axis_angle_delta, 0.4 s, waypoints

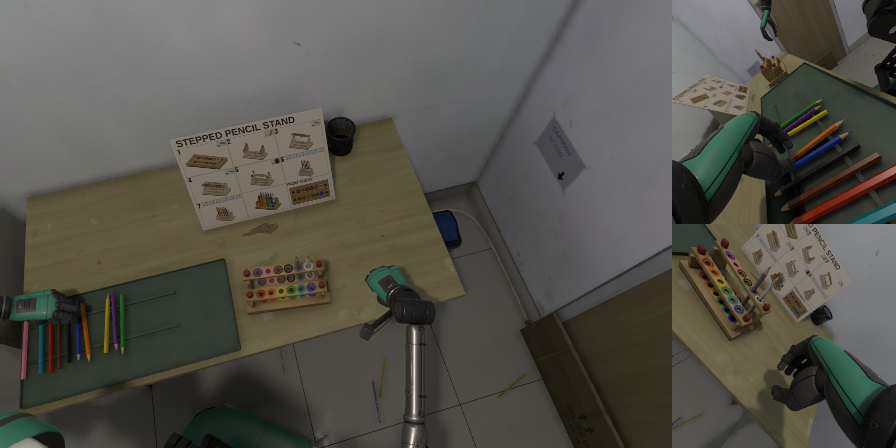R 607 -219 900, 10 -7 -99, 62 78 1, 24, tips 15 27 124, 21 66 125, 4 66 126, -13 67 122, -28 69 110. L 272 510 809, 10 -20 -97, -56 80 -22, 11, tips 15 -34 125, 23 -60 125, 6 -60 125, -10 -40 66, -22 -39 60. Base. Camera 271 -228 1937, 41 16 -90, 37 -93 1

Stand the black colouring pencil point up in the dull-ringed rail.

right position: 0.0 0.0 0.0; gripper: 2.4; thumb: 0.0 0.0 0.0; index: 0.0 0.0 0.0; ring: 0.0 -0.1 0.0; little: 0.0 0.0 0.0
left position: -1.0 2.0 -0.5; rotation: -0.23 0.92 0.30 3.5; gripper: 1.1; thumb: 0.0 0.0 0.0; index: 0.0 0.0 0.0; middle: 0.0 0.0 0.0; ring: 0.0 0.0 0.0; little: 0.0 0.0 0.0
